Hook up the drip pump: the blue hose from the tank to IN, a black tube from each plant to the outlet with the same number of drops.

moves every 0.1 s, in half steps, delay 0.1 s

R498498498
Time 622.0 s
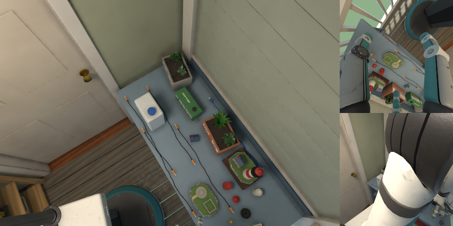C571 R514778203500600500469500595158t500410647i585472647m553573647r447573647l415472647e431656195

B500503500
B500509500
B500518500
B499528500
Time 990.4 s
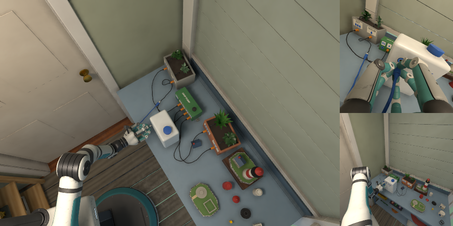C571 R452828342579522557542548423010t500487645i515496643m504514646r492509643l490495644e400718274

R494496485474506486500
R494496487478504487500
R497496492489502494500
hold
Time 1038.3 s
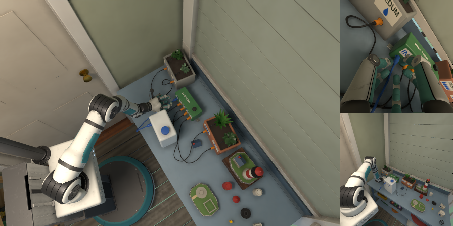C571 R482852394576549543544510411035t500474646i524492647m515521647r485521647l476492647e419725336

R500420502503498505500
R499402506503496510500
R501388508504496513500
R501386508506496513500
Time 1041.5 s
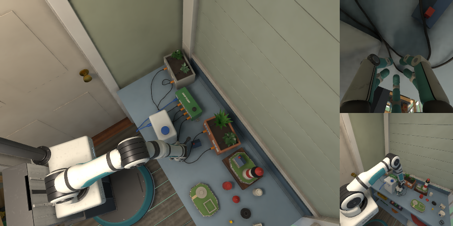C571 R495860310491599514491514401035t500474646i524492647m515521647r485521647l476492647e458707286

hold
R498498498
R498498500
R495498505
R490498511
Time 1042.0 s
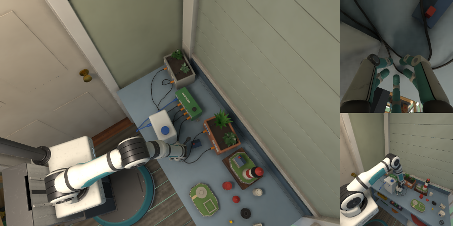C571 R495860311491599515491514401035t500474646i524492647m515521647r485521647l476492647e457707286

R488498512
R488498514
R486498516
R480500523t500498501
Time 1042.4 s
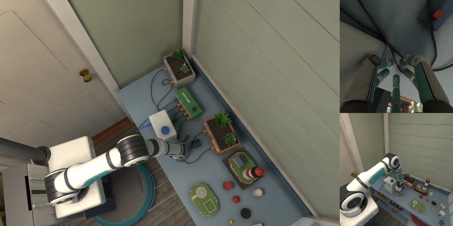C571 R493860314492598515490515402033t500477646i524492647m515521647r485521647l475492647e457707288

R473500530t500496501
R467500536498496500500
R464500541t500494502
R463500543t500493502
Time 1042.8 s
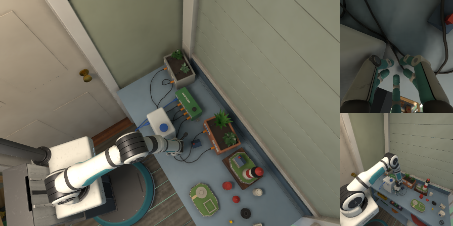C571 R489860320491598517489516402033t500478646i524492647m515521647r485521647l476492646e455707292

R463500543
R463500543t500494501
R463500543
R463500543l497497501
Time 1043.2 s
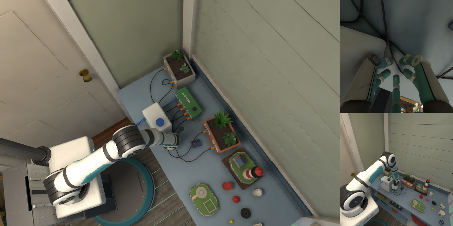C571 R483860329490598517490516402036t500474647i524492647m515521647r485521647l478494646e452706298

R466500541l497496501
R468500538l496496501
R471500534l496495501
R473500530
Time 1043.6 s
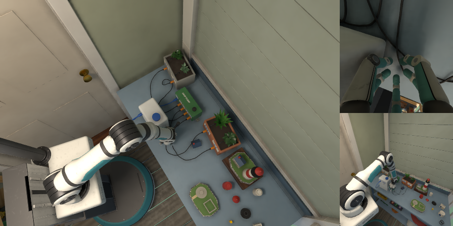C571 R479860336490598517491516402036t500473647i524492647m515521647r485521647l478494646e449706303

R476500525t500498500l495494502
R481500521
R484500516l495494502
R486500512t500498500l495494501
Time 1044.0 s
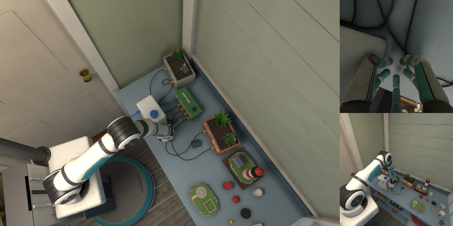C571 R476860340490598517491516402036t500473647i524492647m515521647r485521647l476493647e447706305

Rt500499500
hold
Rt500501500
R496498499
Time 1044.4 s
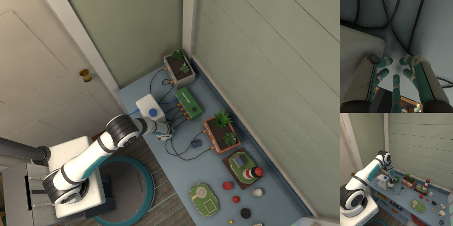C571 R475860341491598516492515401036t500472647i524492647m515521647r485521647l474490647e446706306

Rl498498500
Rt500501500
Rt500501500l499499500
Rl500499500
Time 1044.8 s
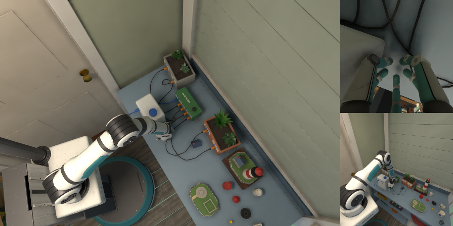C571 R475860341491598515492514401035t500474647i524492647m515521647r485521647l473490647e446706306

Rl501500500
R501496492
R506494487l501501500
R511484477l501502500
R515472470l501502500
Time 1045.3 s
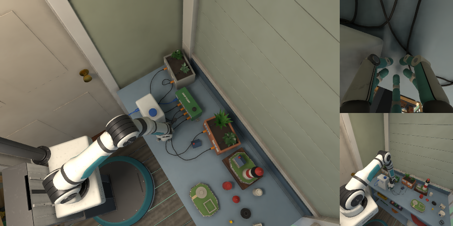C571 R476859339491599515492514401035t500474647i524492647m515521647r485521647l474491647e447705305

R513446468
R506422471
R502408470l501500500
R501408468
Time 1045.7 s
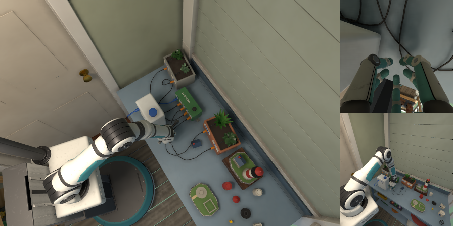C571 R478844332492598515491514401035t500474647i524492647m515521647r485521647l475492647e443692298

R497410465
R493410463
R492410460
R490412458
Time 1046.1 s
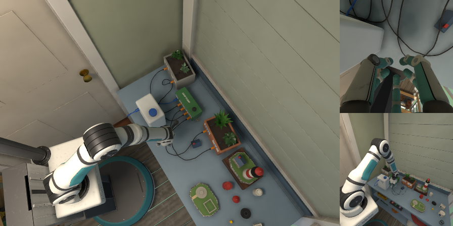C571 R477824325492599515491514401035t500474647i524492647m515521647r485521647l476492647e434677288

R488416456
R489422454
R490434460
R491448466
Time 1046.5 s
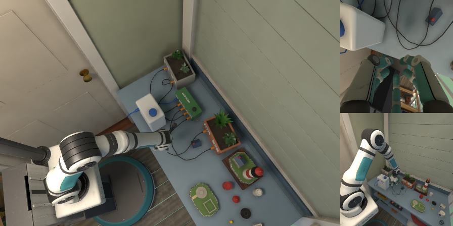C571 R475808316492599515491514401035t500474647i524492647m515521647r485521647l476492647e424665279

R493466477
R496480485
R499490492
hold
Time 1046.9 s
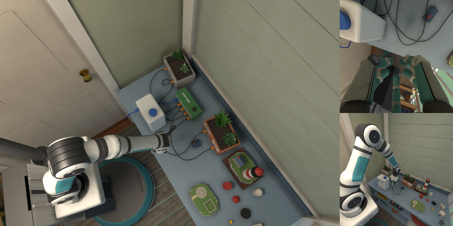C571 R474803312491599515491514401035t500474647i524492647m515521647r485521647l476492647e420663276

R498498498
hold
hold
hold
